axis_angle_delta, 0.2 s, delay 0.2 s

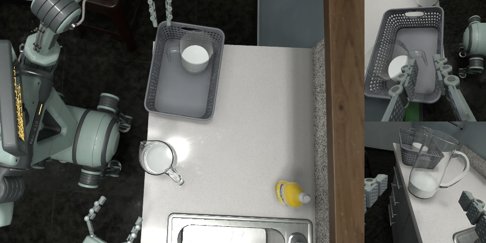R 456 -191 166, 28 93 -25, 96 -26 11, 116. L 452 389 218, 20 -67 -71, -96 -29 0, 29. Camera 602 -30 1066, -3 14 -99, 98 20 0

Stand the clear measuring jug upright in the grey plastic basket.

right position: -0.1 0.0 0.0
left position: -1.0 0.9 4.4; rotation: -0.95 -0.12 -0.29 0.3
